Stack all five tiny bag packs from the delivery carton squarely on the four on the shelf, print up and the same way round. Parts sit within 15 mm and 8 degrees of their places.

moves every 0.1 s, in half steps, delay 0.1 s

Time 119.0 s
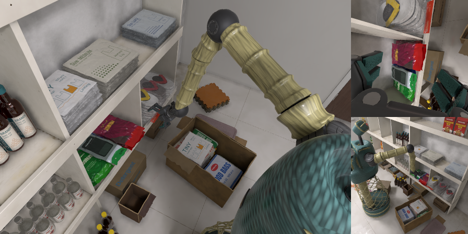C550 R494768473446576537558565451112e552607447

R583602534497500490500e499582513
R583598530497500492500e497582507
R584594528497498492500e502582507
R582590525497498490500
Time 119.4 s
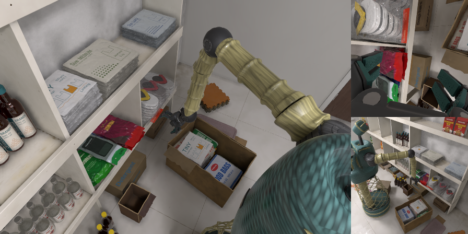C550 R512791481450580535562560450112e551626450

R581586523497498490500e504576501
R579584518497498492500e500576496
R578580515497498492500e509578499
R579574513497498492500e511572498
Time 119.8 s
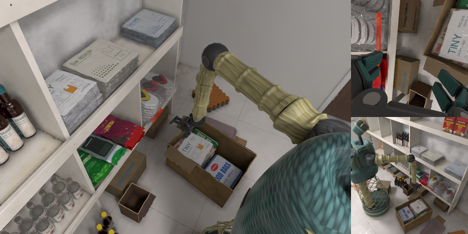C550 R529811486455584531567555449112e553644452

R577568511497498492500e510568495
R574566507495496492500e511566494
R575562505495496490500e515564495
R573556505497496490500e519558496
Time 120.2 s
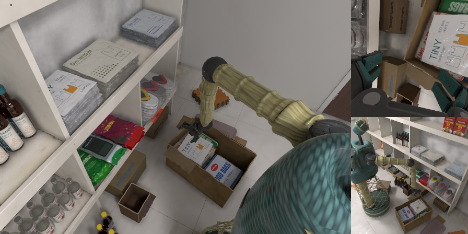C550 R546827488459587527571549449112e557659451

R570552501497498492500e517556494
R568548501495498492500e517554494
R564544501495496492500e514550491
R560540500497496492500e514546491
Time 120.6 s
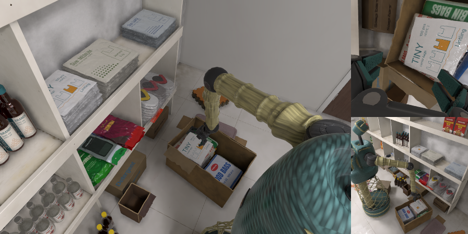C550 R562839489464591523575542449112e561672450

R556536498497498492500e516540493
R555532497497498492500e516538493
R548528497498498495500e516534493
R541524499498498495500e513530494
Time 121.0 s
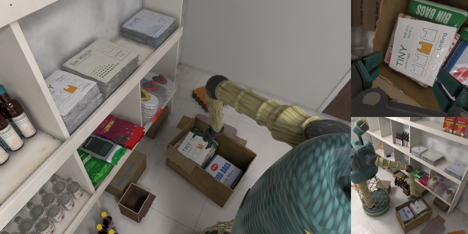C550 R575848489469593519579536450112e564681448

R538520495498498495500e512526496
R531516497498498495500e510520495
R529514498e508518495
R520510497499498497500
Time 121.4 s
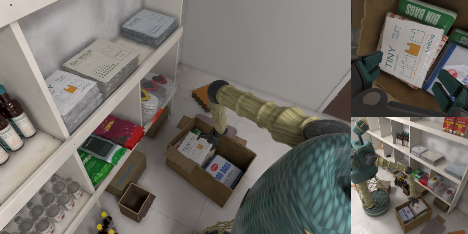C550 R583853488472594517580533450112e567687447

R513506499499498497500
R509504499
hold
hold
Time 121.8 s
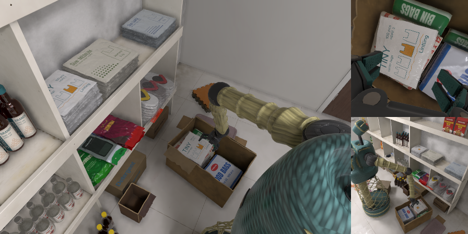C550 R586855488473595516581531451112e568689447

hold
hold
hold
R500528500
R499558497
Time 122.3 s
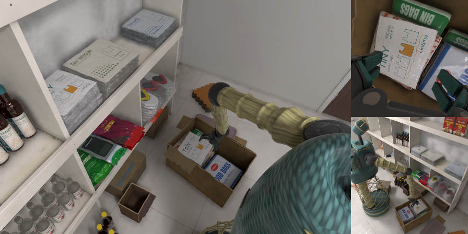C550 R586857488473595516581531451112e569691446

R500578494
R500586496
R501588496
R501582496
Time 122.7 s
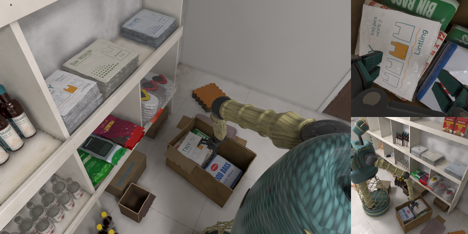C550 R586873487473595515582531451112e575705440

R500566496
R505548493
R518526488
R533510481
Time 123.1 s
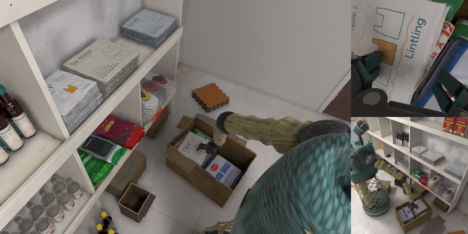C550 R587886486473595515582531451112e584721430

R544504476
R544504476
R542502475
R537502476
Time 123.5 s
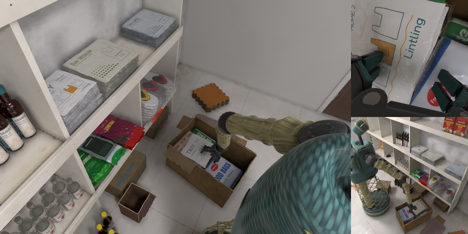C550 R595887482473595516581532451112e586722431

R521502485
hold
hold
hold
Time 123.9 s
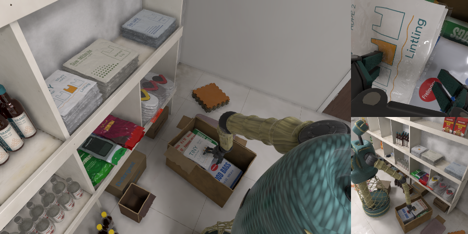C550 R599887479473595516581532451112e587722431

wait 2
R501488498e496484511
R498478499500500500500e490474520
R487486506505500508500
R476502512511502517500
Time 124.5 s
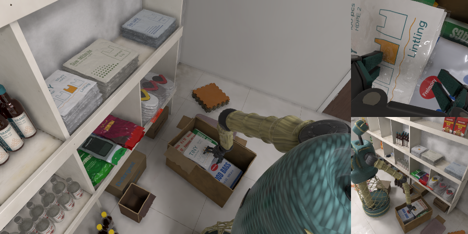C550 R599884480472594517581533451112e586719433

R478510513514502525500
R483512511516500530500
R488512508518500531500
R486508508520500531500
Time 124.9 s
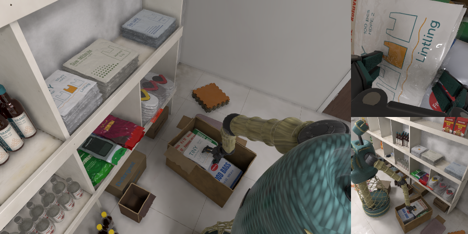C550 R594886482455585527573552455112e592725430

R484500509518500526500
R484492509515500523500
R487476506511500517500
R496460500508500512500
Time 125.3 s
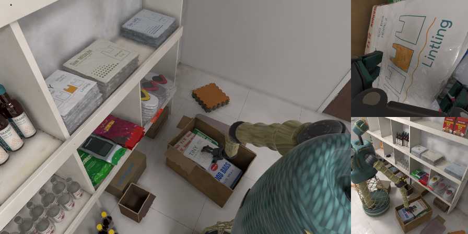C550 R591886484441573536562569462112e602732424

R494448504506500511500
R496448505506500511500
R486452508506500513500
R482460508506500513500
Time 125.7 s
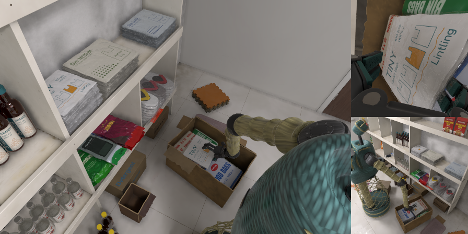C550 R590875485436566540556575466112e598725431

R488474508505500508500
hold
hold
R498500499500498500460
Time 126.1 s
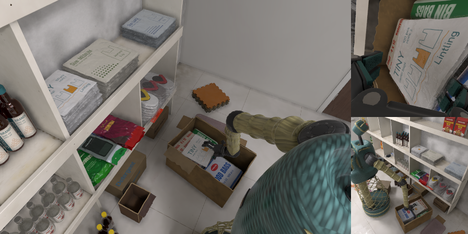C550 R588871486433562541552579468112e597722434

R498498499500500500460
R500498500500500500460
R500498500500500500460
R500500500500500500460
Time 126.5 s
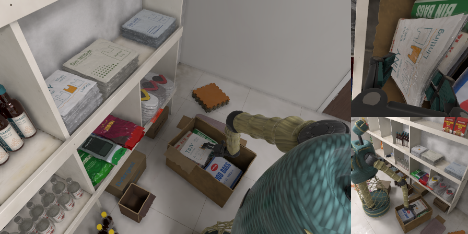C550 R588871486433562541553579468062e597722434

R500500500500500500460
R500498500500500500460
R501498498500500500478
hold
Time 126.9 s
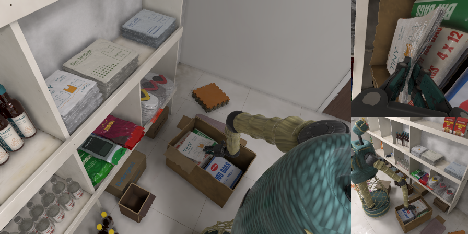C550 R588871486433562541552579468005e597723434

hold
R500494500
R497474503e491472524
R492448505e479444543
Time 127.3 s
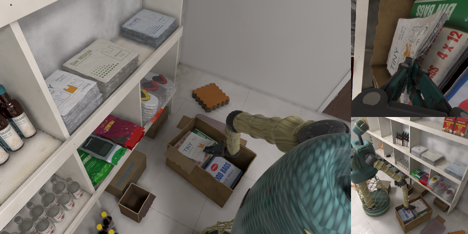C550 R588870486433562541552579468002e597722434

R492424503
R496406500499498497500
R498394499497498497500
R498388499e473388558
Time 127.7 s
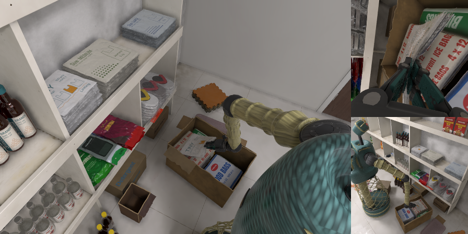C550 R587853486434563541554578467002e590706445

R500388500498500499500e482388553
R499388497498500499500e483388545
R499388497499498497500e483388538
R497388497499498497500e485390533
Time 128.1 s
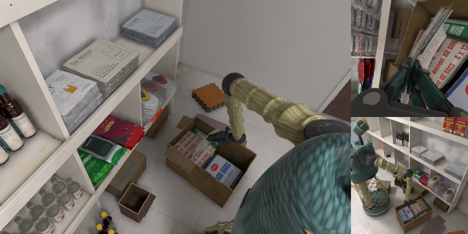C550 R587829486436565540555576466002e585681457

R491390495498500499500e484390526
R483392489498502499500e482392519
R464400477498504499500
R452414469500506500500
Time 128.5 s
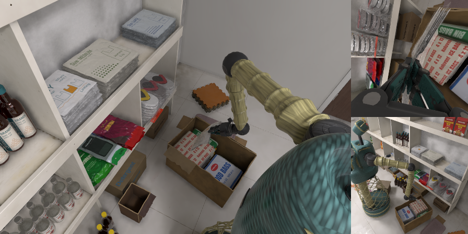C550 R585806484438567540557574464002e581657462

R466448478
R486482492
hold
hold
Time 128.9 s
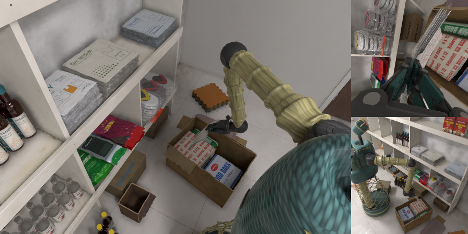C550 R579797480439567541556574463002e575645462

hold
hold
R499496497
R499496497
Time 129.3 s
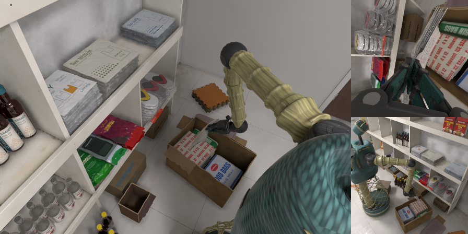C550 R579797480438567541556574463002e575645462

hold
hold
hold
hold
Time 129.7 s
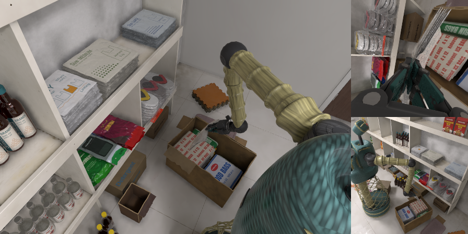C550 R579797480438567541556574463002e575644462

hold
R466474476501506503500
R434450455501510503500e464450488
R418440447502510501500e453436484
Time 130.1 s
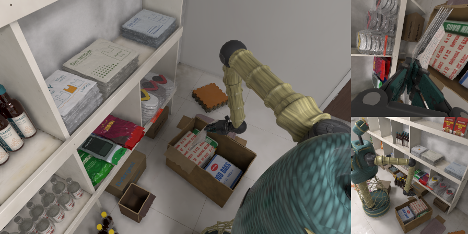C550 R574794477439567543554575461002e574643462

R418442447502510501500e456440481
R419444448501512503500
R419448448499512502500
R417448449500510500500
